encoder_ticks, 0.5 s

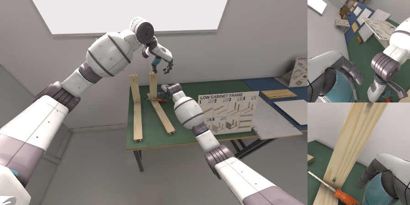R joints 42 13 -30 83 14 -59 25, 833 -48 884, 18 13 -97, 97 11 20, 23, tips 21 28 153, 22 89 155, 9 54 93. L joints 78 27 -53 98 -114 80 157, 730 -17 1194, 30 13 -95, -25 97 5, 38, tips 21 -29 153, 34 -87 155, 9 -87 154. Torso joints 556. Base. Head 2 46. Camera 125 3 1538, 70 3 -72, 4 -100 0
2527,2194,1711,2992,2202,1382,2330,23,21,28,153,22,89,155,9,54,93,2932,2352,1441,3164,754,2956,3838,38,21,-29,153,34,-87,155,9,-87,154,556,0,0,2048,2072,2571

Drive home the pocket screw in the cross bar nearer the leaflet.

2540,2188,1654,2912,2160,1443,2387,23,22,28,153,23,88,155,9,54,92,2931,2352,1441,3165,754,2955,3838,38,21,-28,153,34,-87,155,9,-87,154,557,0,0,2048,2072,2571
